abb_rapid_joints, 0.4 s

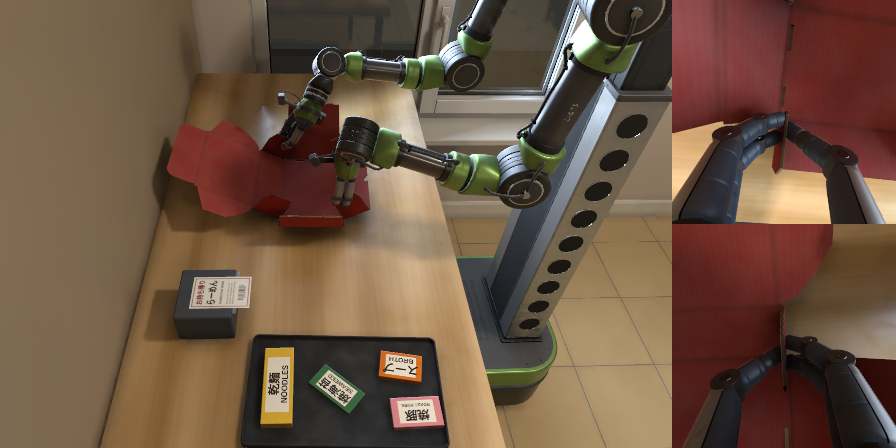R joints -3 7 92 41 -71 78, 620 -124 57, 52 0 -86, 1 -100 0, 0, tips 0 -7 144, 12 8 146, -12 6 145. L joints -8 2 105 39 -93 103, 487 97 66, 10 1 -99, 0 -100 -1, 0, tips 0 6 144, 12 -6 145, -12 -8 145. Torso joints 659. Base. Camera 575 1018 928, -6 -69 -72, -100 5 3
T_ROB_R: MoveAbsJ [-3.5,6.8,92.0,40.8,-71.1,77.5], vmax, fine, tool0;
T_ROB_R: g_MoveTo 0.0;
T_ROB_R: Set_thumb [0.0,-6.6,144.2];
T_ROB_R: Set_index [11.5,7.6,146.4];
T_ROB_R: Set_middle [-11.5,6.5,145.1];
T_ROB_L: MoveAbsJ [-8.0,1.8,104.8,38.5,-93.5,102.8], vmax, fine, tool0;
T_ROB_L: g_MoveTo 0.0;
T_ROB_L: Set_thumb [0.0,6.5,143.9];
T_ROB_L: Set_index [11.5,-6.3,145.2];
T_ROB_L: Set_middle [-11.5,-8.3,145.4];
Set_torso [658.9];
Set_base [0.0,0.0,0.0];

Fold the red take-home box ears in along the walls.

T_ROB_R: MoveAbsJ [-3.9,-0.4,95.6,43.4,-63.0,70.1], vmax, fine, tool0;
T_ROB_R: Set_thumb [0.0,18.6,129.0];
T_ROB_R: Set_index [11.5,-15.4,133.4];
T_ROB_R: Set_middle [-11.5,-13.8,134.4];
T_ROB_L: MoveAbsJ [-7.3,5.8,97.2,38.8,-91.2,100.9], vmax, fine, tool0;
T_ROB_L: Set_thumb [0.0,-17.7,128.9];
T_ROB_L: Set_index [11.5,12.8,135.0];
T_ROB_L: Set_middle [-11.5,14.5,134.0];
Set_torso [658.0];
Set_base [0.1,-0.1,0.0];
